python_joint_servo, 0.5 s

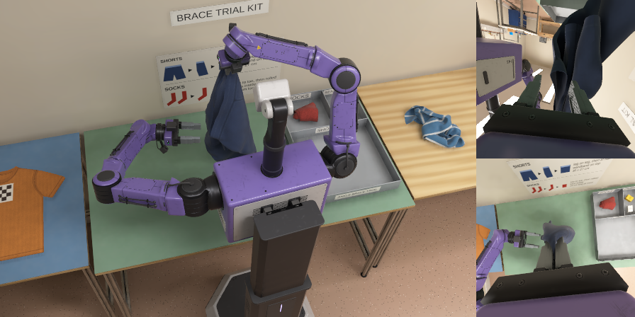R joints 157 11 72 81 97 108 29, 429 19 606, 42 0 -91, 0 -100 0, 8. L joints 77 65 84 98 21 -88 -81, 435 147 310, -30 -95 -4, 96 -30 0, 55. Torso joints 835. Base. Camera -767 381 1770, 57 -19 -80, -30 -95 1
right.servo_j([2.732, 0.185, 1.254, 1.422, 1.693, 1.883, 0.515])
right.gripper.move(0.008)
left.servo_j([1.351, 1.142, 1.471, 1.703, 0.359, -1.532, -1.410])
left.gripper.move(0.055)
torso.move(0.835)
base.move(0.000, 0.000, 0.000)

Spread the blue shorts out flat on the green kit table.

right.servo_j([2.734, 0.186, 1.254, 1.423, 1.692, 1.882, 0.515])
right.gripper.move(0.009)
left.servo_j([1.351, 1.118, 1.469, 1.711, 0.345, -1.490, -1.426])
left.gripper.move(0.058)
